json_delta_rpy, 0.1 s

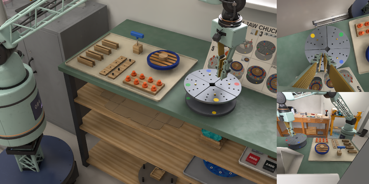R 1035 -78 156, -1 -1 -100, -60 80 0, 7. Base. Camera 778 -1314 1025, -7 78 -62, 100 6 -4

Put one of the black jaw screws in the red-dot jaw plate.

{"arm": {"position": {"x": 1.4, "y": 1.3, "z": -3.7}, "rotation": {"roll": -0.9, "pitch": 1.6, "yaw": 0.0}, "grip": 0.00}}
